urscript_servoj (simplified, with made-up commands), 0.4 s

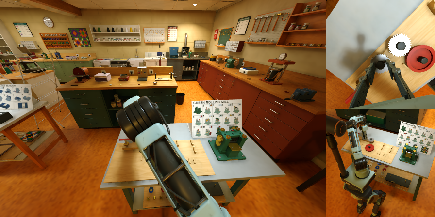R joints -52 49 -29 77 25 59 40, 520 340 76, 0 1 -100, -36 -93 -1, 39. Torso joints 340. Base. Camera 9 143 677, 84 8 -54, 9 -100 0
servoj([-0.9037, 0.8614, -0.4984, 1.3479, 0.4427, 1.0357, 0.7010])
rq_move(182)
set_torso([0.340])
set_base([0.000, 0.000, 0.0000])

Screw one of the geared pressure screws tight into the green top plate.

rq_move(219)
